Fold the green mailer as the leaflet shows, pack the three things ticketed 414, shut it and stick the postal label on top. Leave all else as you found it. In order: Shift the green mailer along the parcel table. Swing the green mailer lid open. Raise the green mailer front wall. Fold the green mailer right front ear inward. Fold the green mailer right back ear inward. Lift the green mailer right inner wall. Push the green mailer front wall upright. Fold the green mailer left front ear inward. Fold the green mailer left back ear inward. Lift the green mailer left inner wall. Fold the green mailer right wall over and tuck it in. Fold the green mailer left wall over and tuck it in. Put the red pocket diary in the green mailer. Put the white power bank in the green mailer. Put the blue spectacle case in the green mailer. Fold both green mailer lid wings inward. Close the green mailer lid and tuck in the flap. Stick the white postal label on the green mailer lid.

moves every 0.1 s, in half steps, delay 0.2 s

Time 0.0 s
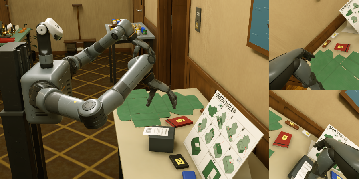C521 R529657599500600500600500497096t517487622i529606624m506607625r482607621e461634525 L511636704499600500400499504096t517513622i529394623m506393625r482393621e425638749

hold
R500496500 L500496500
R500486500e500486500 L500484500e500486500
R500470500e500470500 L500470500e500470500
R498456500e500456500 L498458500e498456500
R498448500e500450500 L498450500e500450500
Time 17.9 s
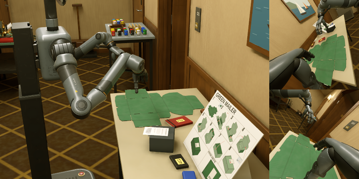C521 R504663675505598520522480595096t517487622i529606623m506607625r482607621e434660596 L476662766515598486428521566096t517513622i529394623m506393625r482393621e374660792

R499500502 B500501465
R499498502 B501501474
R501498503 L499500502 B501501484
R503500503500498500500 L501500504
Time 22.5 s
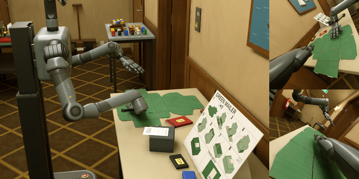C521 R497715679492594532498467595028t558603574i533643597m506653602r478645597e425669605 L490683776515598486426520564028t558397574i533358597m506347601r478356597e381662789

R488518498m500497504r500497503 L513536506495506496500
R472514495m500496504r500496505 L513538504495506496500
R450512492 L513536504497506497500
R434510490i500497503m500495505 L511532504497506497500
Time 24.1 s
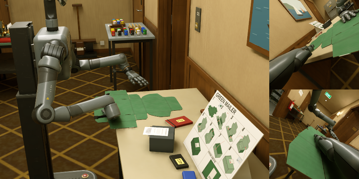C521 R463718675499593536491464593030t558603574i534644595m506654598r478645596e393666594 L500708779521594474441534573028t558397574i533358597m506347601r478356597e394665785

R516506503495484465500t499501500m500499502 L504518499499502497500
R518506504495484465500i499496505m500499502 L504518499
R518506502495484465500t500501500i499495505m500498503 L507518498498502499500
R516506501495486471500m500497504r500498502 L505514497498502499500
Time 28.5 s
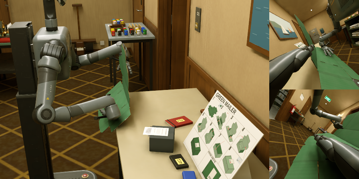C521 R460718676493592539491461592025t558603574i533642596m506647606r477651587e394667595 L474680756488588454475543587029t558397574i533356595m506347601r478356597e392661790

Rr503473525 L420550492509500492500i500501501
Rr503472523 L427560492508500490500
Ri500499502r503473522 L431566491508500490500i500501501
Ri500500501m500498503 L439574492510500491500
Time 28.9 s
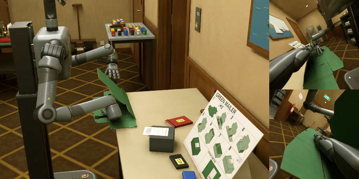C521 R462718676491592537493462592029t558603574i533643596m506655599r478645596e394667595 L455687754492591460476537590029t558397574i533357596m506347601r478356597e370661787

R503518491487506508500 L453572495509500492500i500501502
Rm500498503 L476542496
Rm500499501
hold
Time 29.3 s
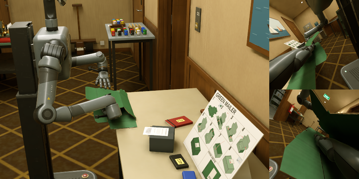C521 R461718676491592537494462592029t558603574i533643596m506654600r478644597e394667595 L442702753499594465478534591030t558397574i534356595m506346600r478356597e355659780

Lm500503503
Rm500498502 L509492499m500503504
Rm500497503 L528458499498502506500i500502502m500503504
L549430500495500509500m500503504
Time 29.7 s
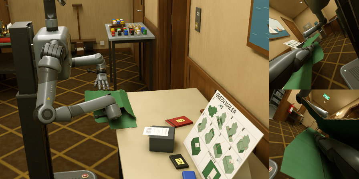C521 R461718676492592538494462592029t558603574i533643597m506654600r478644597e394667595 L441703753500594465478534591030t558397574i533356596m506345599r478356597e353659779

L566424504492500510500i500501501m500502502
L577432505492502510500m500499499
L586442508492502510500i500501500
L592454510490500509500i500501500m500499498
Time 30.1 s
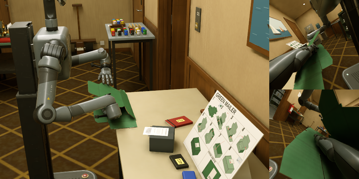C521 R461718677492592537494462592029t558603574i533643597m506653601r478644598e394667595 L449691753495592461476537590027t558397574i533357597m506349604r478356597e363660784

L598468510489500507500i500501500
Rm500497503r503475519 L598486510490498505500i500501501
L592500508492498499500i500500501
L582510507495496496500i500499500
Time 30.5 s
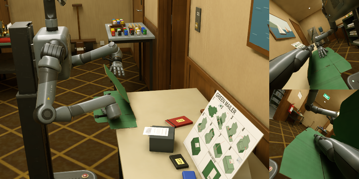C521 R461718677492592537494462592029t558603574i533643597m506653601r478644598e394667595 L467681755488589455475541588027t558397574i533358597m506348602r478356597e384661790

Rm500497504 L574518506496494492500
Rr503476519 L571524507499494491500
L570526507499496491500
L563522515501494492500
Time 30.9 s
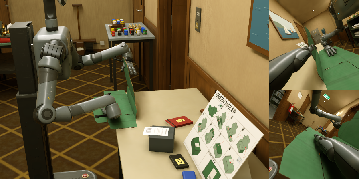C521 R461717677492592537494462592028t558603574i533643597m506653601r478643598e394667595 L485682757491586450473546585028t558397574i533357597m506347601r478356597e401661789

Rm500497503 L540512537505492491500
Rr503476519 L513504561511490491500
Rr503477518 L493496582517488493500
R503510491487504508500 L484492592518486496500
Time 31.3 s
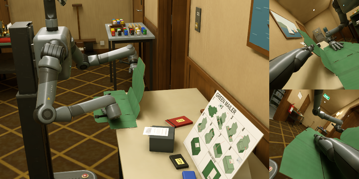C521 R462718676491592537494462592029t558603574i533643597m506653601r478644598e394667595 L497686761498587451473547584028t558397574i533357597m506347601r478356597e410659788

R505474497490502505500 L482490589516488497500
R507450504493500502500 L486494573511492498500
R503464503493500502500m500501499r502483511 L493496540
R500484500m500502498r501494504
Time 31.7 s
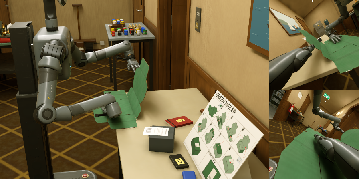C521 R462715677491593537494463593027t558603574i533643597m506651604r479636605e394667595 L495685780506592461467538586028t558397574i533357597m506347601r478356597e404656794

Rm500502497r499514490
R500500500r498519486
Rm500501499r498517486
Rr499510490
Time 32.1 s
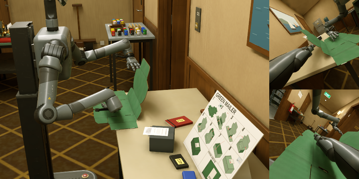C521 R462710677491594534494465594028t558603574i533643597m506652602r480625613e395666594 L494684785507593464466536587028t558397574i533357597m506347601r478356597e404654795

B494500500
Rr500503497 B481500500
B465500500
B453500501
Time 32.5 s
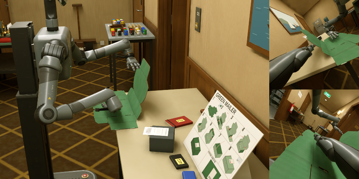C521 R462710677491594534494466594028t558603574i533643597m506653601r478643598e395666594 L494685785507593464466536587028t558397574i533357597m506347601r478356597e403654795

B448500501
B450500501
B459500500
B475500500
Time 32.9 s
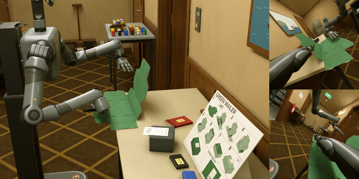C521 R443710674491594534494466594028t558603574i533643597m506653601r478644597e377666591 L475684783507593464466536587028t558397574i533357597m506347601r478356597e385654792

hold
hold
hold
hold
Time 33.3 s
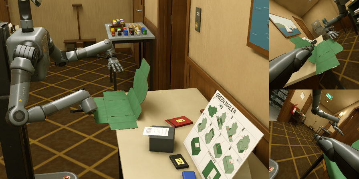C521 R431710673491594534494466594028t558603574i533643597m506653601r478644597e365666589 L462684781507593464466536587028t558397574i533357597m506347601r478356597e373654791

hold
hold
hold
hold
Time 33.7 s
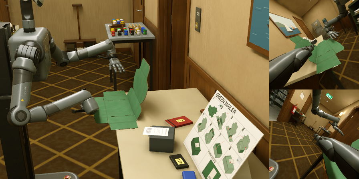C521 R432710673491594534494466594028t558603574i533643597m506653601r478644597e365666590 L464685781507593464466536587028t558397574i533357597m506347601r478356597e373654791

hold
hold
R480506491503510497500 L500516464504500499500
R462514481506518496500 L502534427509502499500
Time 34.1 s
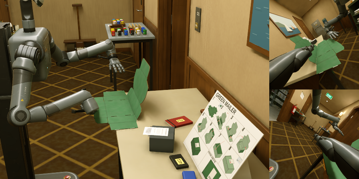C521 R432710673491594534494466594028t558603574i533643597m506653601r478644597e365666590 L464685781507593464466536587028t558397574i533357597m506347601r478356597e373654791

R453518476506522494500 L500542411511502498500
R455518476507522492500 L500540411512502496500
R460520482506522494500 L502538412511502498500
R468522487504522495500 L507538411509504497500
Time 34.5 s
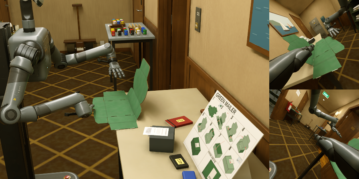C521 R426712670497593537503463593028t558603574i533643597m506653601r478644597e352663589 L464691769507595469467532589028t558397574i533357597m506347601r478356597e370658787

R479526493503514497500 L516534415507508498500
R486530497503508497500 L523530413506510500500
R493532502503506499500 L528526412506512500500
R498534506502504501500 L528526410504514501500
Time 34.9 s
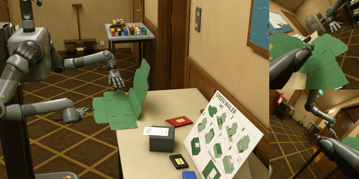C521 R419717667507591541515459590028t558603574i533643597m506653601r478644597e338658591 L465699750508597475471526592028t558397574i533357597m506347601r478356597e370663782

R499532508503504499500 L529524413504514501500
R501530509503504499500e500512519 L528524417504512501500
R508524509502504501500 L522530434504510499500
R518516510502504501500 L514536452503506499500
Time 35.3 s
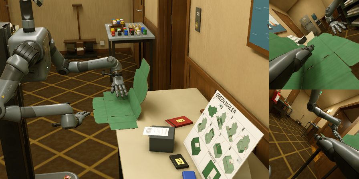C521 R419724668509590542518457588028t558603574i533643597m506653601r478644597e337659593 L471704731504598479480522595028t558397574i533357597m506347601r478356597e380665775

R526508511 L506544475
R532500511 L503546492500502500500
R529486508 L500540500
R521472505498500499500 L499530502i500500499
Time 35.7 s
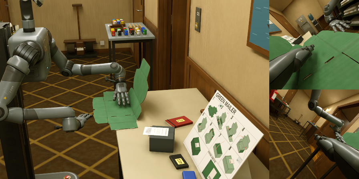C521 R422728670510590543520456587028t558603574i533643597m506653601r478644597e340662596 L475712720503598481484520597028t558397574i533357597m506347601r478356597e386665769

R515456501 L497524501i500501501m500501502r500501501
R513444500496500501500 Li500503504
R517440499493500502500 Li500503503
R525442502490500503500e511504498 Li499504505m500505507r500504505
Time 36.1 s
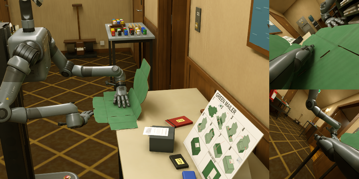C521 R426723671510590542520457588028t558603574i533643597m506653601r478643598e343663595 L475716720505597477485523596032t558397574i534354592m506343595r478353593e387666768

R535446503490502503500r500502498 Lt499499500i499507508r501504505
R545452505490502503500 Li499508510m500506508r501505505
R554462503488500504500r500502498 Lt500499500i499508510m500508510r501505505
R559470505488500504500 Li499508510m500508510r501505506
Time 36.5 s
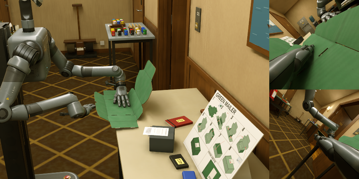C521 R430711671509593537521462590028t558603574i533643597m506653601r478643598e345664594 L475716720505597476485524596033t558397574i534353590m506342595r478353594e387666768

R563482507489502502500r500503497 Lt498500500m500508510
R563494507491502503500r500503496 Lt494498501m500508509
R559506505492502504500r500504495 Lt498499501i499507508m500508509r501505505
R553514505495504503500e547516518 Lt494498500r501505505
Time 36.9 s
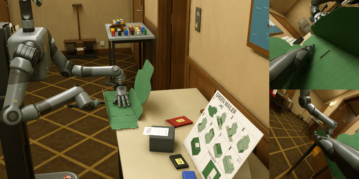C521 R441705671507596528520471593028t558603574i533643597m506653601r479641601e357668594 L475716720505597476485525596031t561398573i534356595m506344598r478355596e387666768

R535512503r499505494e524512517 Lt498499500m500509509
R513504500 Lt501500500m500509509r501505505
R484492497r500502497 Lm500510510
R460482493497502501500 Li499507507m500511511r501505506
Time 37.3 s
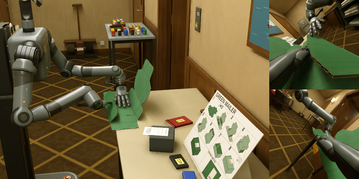C521 R450707672506597525521475594028t558603574i533643597m506653601r478645596e367671597 L476716719505597476485525596028t555396574i533357596m506345599r478356597e387666768

R450482492r500499500 Lt501500500r501504505
R450488492497500503500r500500499 Lr501505505
R454498493495500503500 L496522507t501500500m500511511r500504504
R460506493495500503500r500501500 Lt501500500
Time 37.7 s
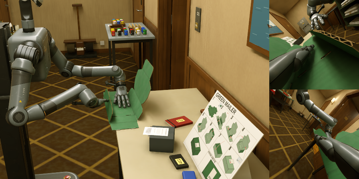C521 R443703671507597524521475594028t558603574i533643597m506653601r478647593e360669594 L476716719505597475485525596028t558397574i533358597m506346600r478357598e387666768

R466510495495500503500r500499502 Lt499500500
R470510494495500503500r500497505e470492501 Lm500512512
R482506496e482496504 Li499505506
R496502501497500501500e495498503
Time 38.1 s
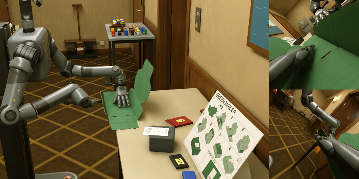C521 R434704669505598521522479595028t558603574i533643597m506653601r478647593e352665592 L476716719505597475485525596028t559397574i533358597m506346600r478357598e387666768

Rr500499501 Lr500503504
hold
Li499505505m500512513
Lr500503503
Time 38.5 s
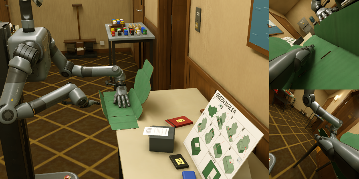C521 R431704669505598519522481596028t558603574i533643597m506653601r478644597e350665593 L476716719505597475485525596029t558397574i533357597m506346600r478356598e387666768

R504502499 Lm500513513r500502503
Li499505506
R504502501 Lr500502502
Lr501505505
